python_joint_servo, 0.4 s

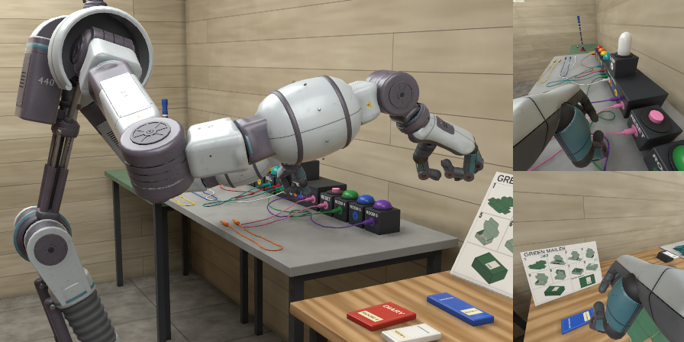R joints -5 66 36 93 70 -61 38, 583 -755 301, 30 36 -88, 76 -65 0, 10, tips 24 37 133, 26 80 135, 9 54 92. L joints 45 6 -32 86 -22 -107 123, 777 137 79, 46 -1 -89, 8 -99 6, 10, tips 25 -37 133, 26 -80 135, 9 -55 93. Torso joints 540. Base. Camera -357 -1733 553, 45 88 -17, 89 -46 -1
right.servo_j([-0.084, 1.154, 0.627, 1.624, 1.220, -1.064, 0.671])
right.gripper.move(0.010)
right.move_thumb(0.024, 0.037, 0.133)
right.move_index(0.026, 0.080, 0.135)
right.move_middle(0.009, 0.054, 0.092)
left.servo_j([0.777, 0.109, -0.557, 1.500, -0.392, -1.874, 2.152])
left.gripper.move(0.010)
left.move_thumb(0.025, -0.037, 0.133)
left.move_index(0.026, -0.080, 0.135)
left.move_middle(0.009, -0.055, 0.093)
torso.move(0.540)
base.move(0.000, 0.000, 0.000)

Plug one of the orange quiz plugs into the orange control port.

right.servo_j([-0.086, 1.153, 0.633, 1.629, 1.218, -1.067, 0.673])
right.move_thumb(0.024, 0.036, 0.133)
right.move_index(0.025, 0.080, 0.135)
left.servo_j([0.747, 0.188, -0.563, 1.639, -0.343, -1.886, 2.069])
left.move_thumb(0.024, -0.037, 0.134)
left.move_middle(0.009, -0.055, 0.092)
